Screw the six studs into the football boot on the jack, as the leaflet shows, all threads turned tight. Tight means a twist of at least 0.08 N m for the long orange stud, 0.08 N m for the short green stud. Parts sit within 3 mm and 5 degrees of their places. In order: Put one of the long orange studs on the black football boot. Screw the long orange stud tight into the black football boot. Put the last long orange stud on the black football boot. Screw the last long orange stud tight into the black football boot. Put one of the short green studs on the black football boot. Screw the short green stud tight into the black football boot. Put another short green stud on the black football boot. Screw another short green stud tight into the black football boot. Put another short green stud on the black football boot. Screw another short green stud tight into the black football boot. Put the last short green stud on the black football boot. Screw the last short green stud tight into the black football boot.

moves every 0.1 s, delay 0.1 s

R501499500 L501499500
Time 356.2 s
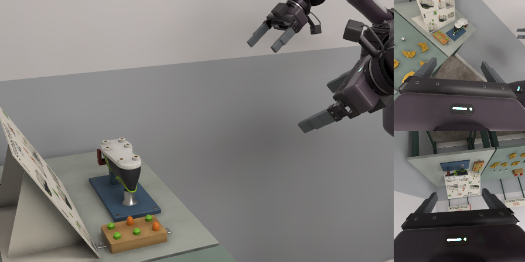C519 R543575628433564463544494410110e647570682 L553573485445555563553464577110e655573428

B503501501
B512502503
R500500500 B524504507
B535506510
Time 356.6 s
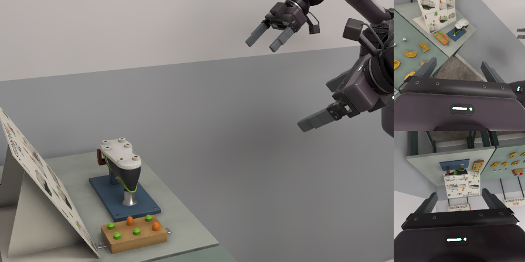C519 R541574626433564462545494411110e645570681 L551572483445555563553465577110e653573427

L495503498 B543508512
B548509513
B550510514
B548510513
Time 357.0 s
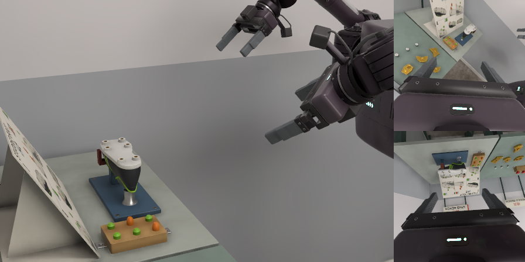C519 R522575615435565460548494412110e624570672 L537573472443555561550464579110e642573420

B544509512
B538507511
B530505509
B519503505
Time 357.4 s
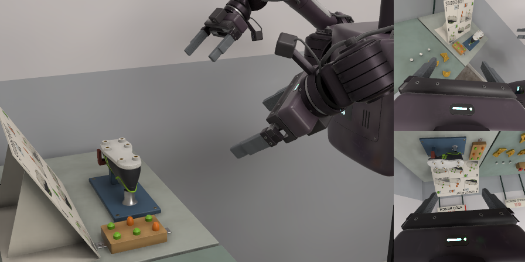C519 R500575599437565458551494414110e602570662 L521573457440555559547464581110e630573410

hold
hold
hold
hold
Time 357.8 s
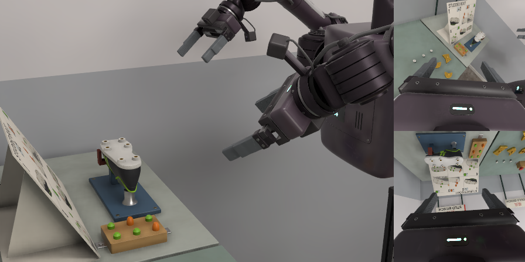C519 R498574597437564457552494415110e597570659 L520573455440555558546464581110e627573408

hold
hold
hold
hold
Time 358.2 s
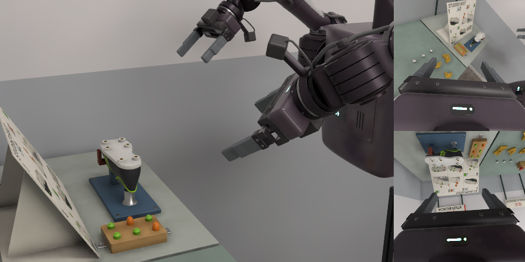C519 R497575597437565457552494415110e596570660 L519574455440555558546464581110e626573408

hold
hold
hold
Re493504502
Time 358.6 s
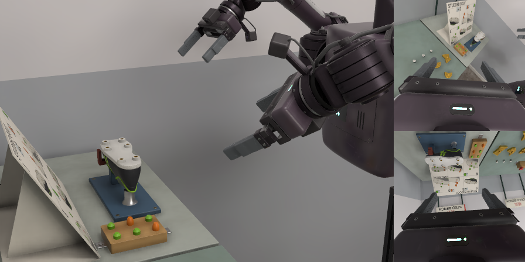C519 R497575597437564457552494415110e596570659 L519573455440555558546464581110e626573408

Re487509503
Re486510504
R499501500501500500460
R493504498502501499460
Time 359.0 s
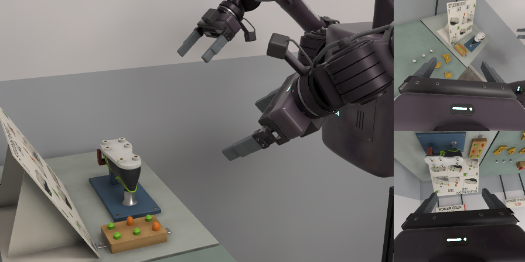C519 R497575597437564457552494415110e592573661 L519573455440555558546464581110e626573408

R486508494503502498460
R477513490504503497500
R470518486504503496500e450488504
R465523481505503496460e438493501
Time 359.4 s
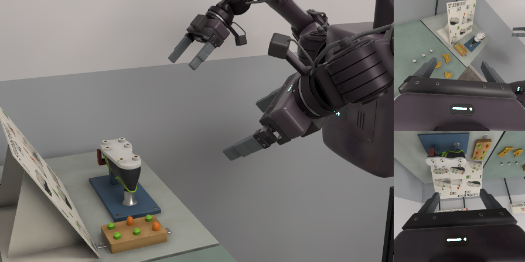C519 R489580593438569463549497413092e583568662 L519573455440555558546464581110e626573408

R467528475506503497460
R474531469506503496462
R485526473504503497500
R495515484502502498500
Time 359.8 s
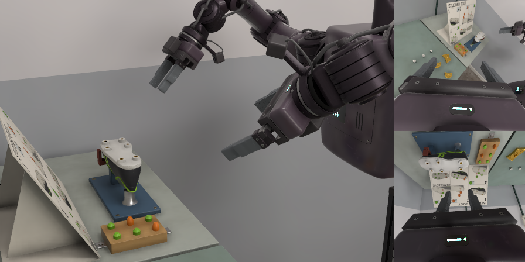C519 R475593581442576471545500411034e553567660 L519573455440555558546464581110e626574408

R501506493
R501503496501500500500e490501496
R500504496e489500495
R500505494501501499500e489501494
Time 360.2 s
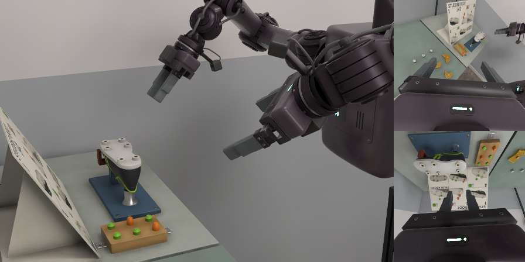C519 R474596578443577473544502410032e545569657 L519573455440555558546464581110e627573408

R500505495501501499500
R500504495e494493497 Le500500500
R501504495501500499500e494493496 Le496505499
R500504494501501499500e492493495
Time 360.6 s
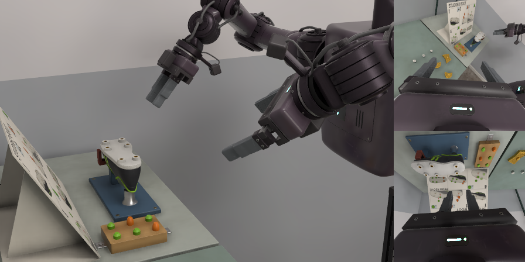C519 R474599575444578475544502410032e542569655 L519573455440555558546464581110e627572408

R500505494502501499500e491492495
R500505494
R500505495501501499500
R501505495
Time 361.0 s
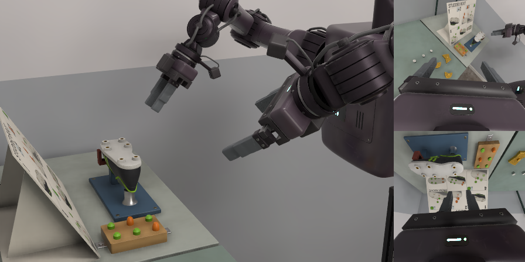C519 R473601572444580477543503410032e539566653 L519573455440555558546464581110e626573408

R500510490502501498500
R497523477504501495500
R494534466505502492500e459481466
R492540464506503490500e459477460
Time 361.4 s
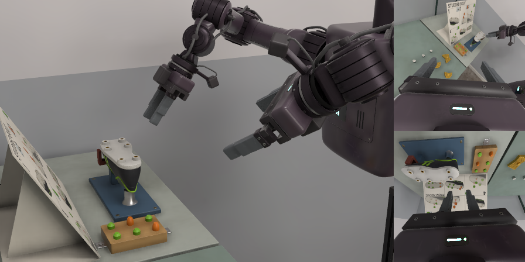C519 R472609565449584481541505409032e530564648 L519573456440555558546464581110e626573408

R490539467506503489500e461484455
R489540469504502488500
R488541470503501487500
R488542473503501484500
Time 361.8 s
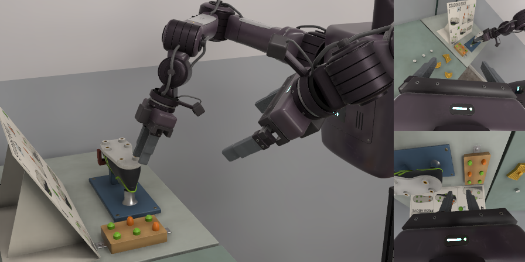C519 R467627550465593491539505408032e513557629 L519573455440555558546464581110e626573408

R489540476504502483500
R492535481504502483500e481509452
R497528488503501485500e488503460
R500520496502501489500e494497472
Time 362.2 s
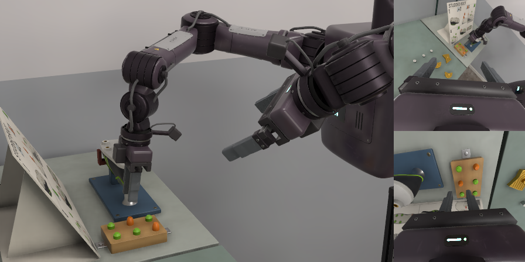C519 R462645539490599498537502407032e503561608 L519573455440555558546464581110e626573408

R502514501501500493500e497496482
R502507502501500496500e498499488
R501503502e499498492
R501502501e499500494
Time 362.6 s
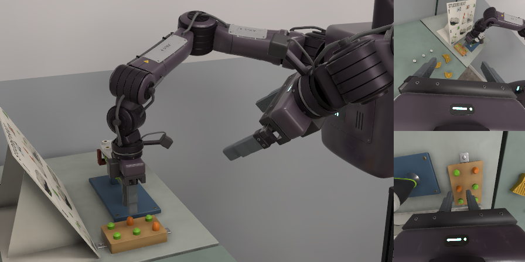C519 R463650539500600500537500407032e501560599 L519573455440555558546464581110e627573408

hold
hold
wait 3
R501499502
R502499503
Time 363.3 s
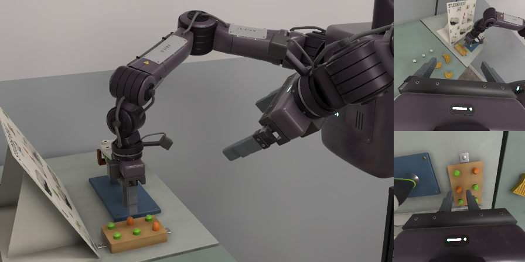C519 R463651539500600500537500407032e501559598 L519573455440555558546464581110e627573408

hold
R501499501
hold
hold
hold
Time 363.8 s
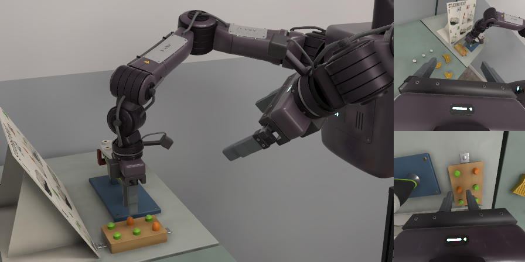C519 R463650539500600500537500407032e501559599 L519573455440555558546464581110e627573408

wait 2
R500503502
R500507502
R500514501
R500518501
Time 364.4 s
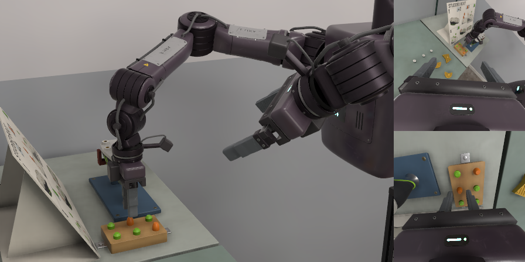C519 R463652540500600500537500407032e501560599 L519573455440555558546464581110e627573408

R500515501
R500508501
R501503501
R502502501
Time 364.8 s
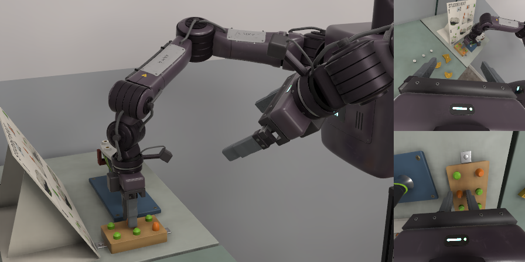C519 R462659539500600500537500407032e500563598 L519573455440555558546464581110e626573408

hold
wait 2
R500499501500500500468
hold
hold
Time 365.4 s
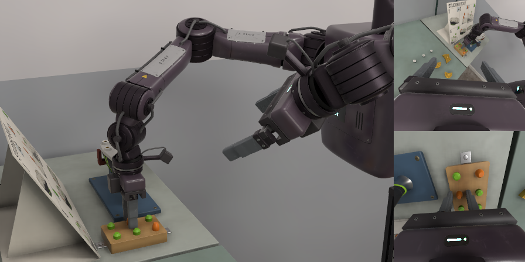C519 R462659539500600500537500407032e500564598 L519573455440555558546464581110e627573408

hold
hold
hold
R501497502
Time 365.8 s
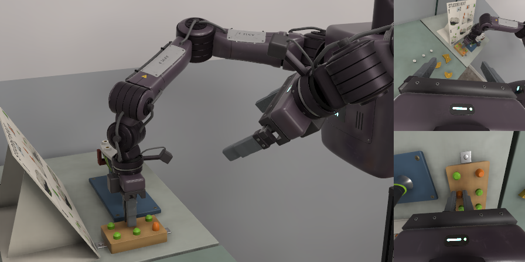C519 R462659539500600500537500407015e500564598 L519573455440555558546464581110e627573408

R501493502
R501486501499495500500
R501477501500485500500
R501466501500476500500e504475497
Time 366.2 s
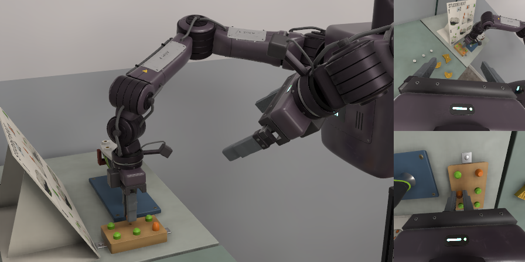C519 R462656539500600500540500408015e501562599 L519573455440555558546464581110e627573408

R502456501500468500500e507464495
R501449503500463500500e509464496
R500448506501462499500e511467497
R497454515501463499500e514466499
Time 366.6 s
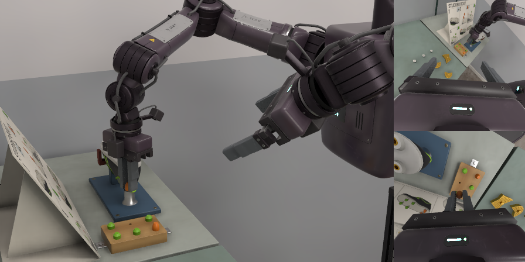C519 R462635540500600500581500442015e504548599 L519573455440555558546464581110e627573408

R493462529500463500500e516469508
R491474541500462500500
R490489549500462500500
R489498547500462500500
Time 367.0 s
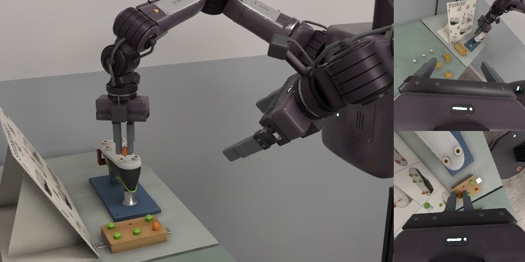C519 R459621551500600500599500489015e511535604 L519573455440555559546464581110e626573408

R491501538501462500500
R494503527501466500500
R497504517501472500500
R499505509500480500500
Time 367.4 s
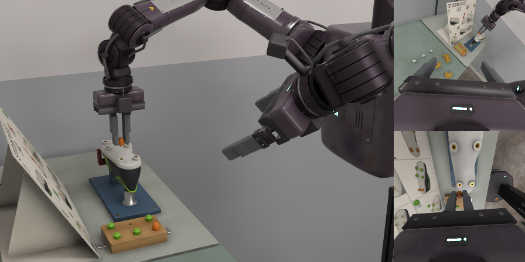C519 R455621569500600500587500549015e515534612 L519573455440555558546464581110e626573408

R500504503500489500500
R501503502500496500500
hold
hold
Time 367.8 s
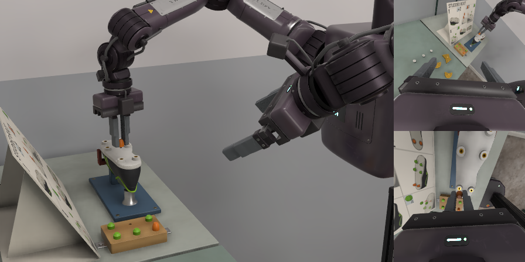C519 R454623570500600500579500561015e515534612 L519573455440555558546464581110e626573408

hold
hold
R501499500
R501499499
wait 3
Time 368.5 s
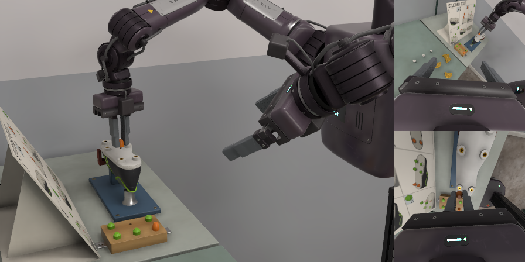C519 R454623570500600500579500561015e515534612 L519573455440555558546464581110e626573408

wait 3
R501505501500498500500
R502511501500496500500
R501514501500495500500e494510500
R501513502500494501500e494511501
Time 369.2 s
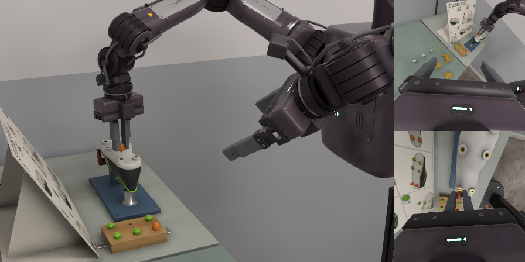C519 R455626570500600500577500564015e514534612 L519573455440555558546464581110e626573408

R501510502500494501500e495509501
R501506501500495500500e495507499
R501504501
R501503501500499500500
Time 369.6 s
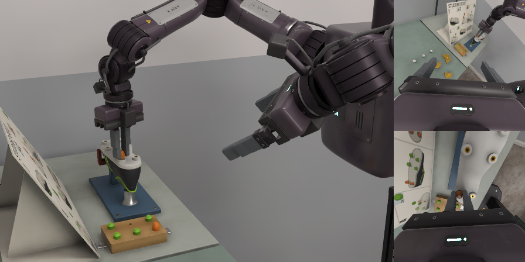C519 R454630570500600500571500570015e513538614 L519573455440555558546464581110e627573408

R501501501
hold
hold
R501501501500523500500
R501501501500546500500
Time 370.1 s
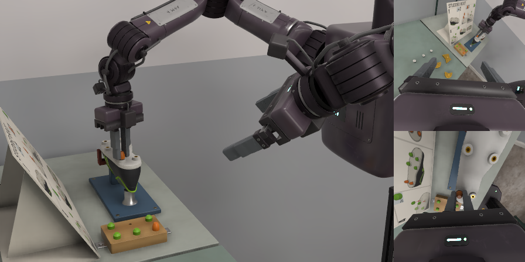C519 R454631570500600500571500570015e512539614 L519573455440555558546464581110e627573408

R501501501500554501500
R501501501500555501500
R501501501499555501500
R501501501499554501500
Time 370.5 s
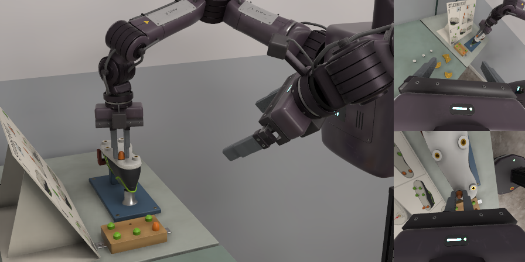C519 R454631570500600501600500502015e511543615 L519573455440555558546464581110e627573408

R501501501499554500500e497508500
R500501501499555500500
R501501501500555501500e498503498
R501501501500555501500e498500497
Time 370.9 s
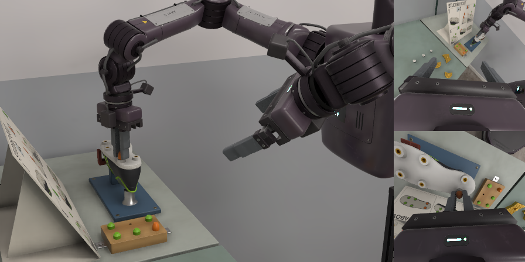C519 R454631570500600500576500435015e510547617 L519573455440555558546464581110e626574408

R501501501500555500500
R501501501500555500500e498500496
R501501501500554500500
R501501501500554500500e499501498
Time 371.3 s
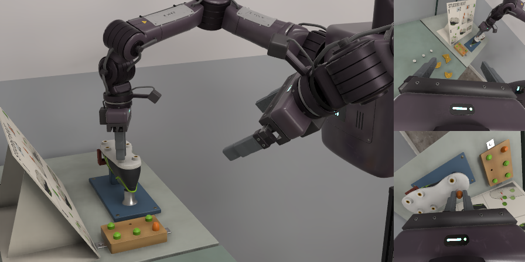C519 R454631570500600500491500400015e510547617 L519573455440555558546464581110e626573408

R501501502500555501500e500498498
R501501502499555501500
R501501501499555500500e499501498
R501501501499555500500
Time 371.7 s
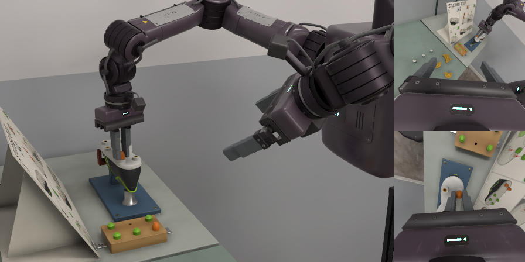C519 R455631570499600500420500440015e510547618 L519573455440555558546464581110e626573408

R501501501500554500500e499499497
R501501501500554500500e499497496
R501501501500554500500
R501501501500555500500e499501498
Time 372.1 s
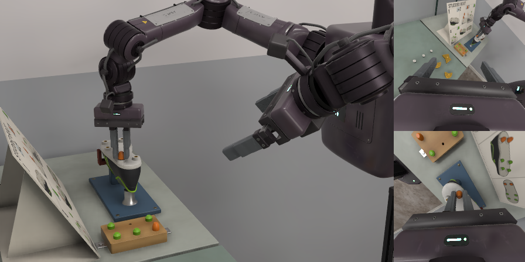C519 R454631570500600500402500519015e510546617 L519573455440555558546464581110e626573408

R501501501500555500500
R501501501500554501500e500499498
R501501501500554501500e500497497
R501501501500554500500
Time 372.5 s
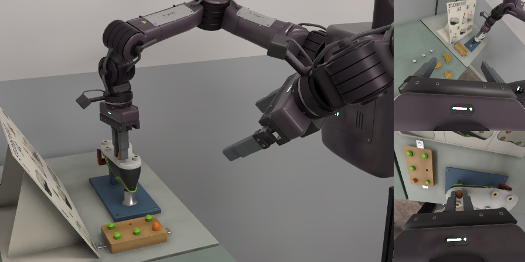C519 R454631570500600500448500586015e510547617 L519573455440555558546464581110e626573408

R501501501500554500500
R501501501500550501500e498506500
R501501501499531501500
R501501501499511500500
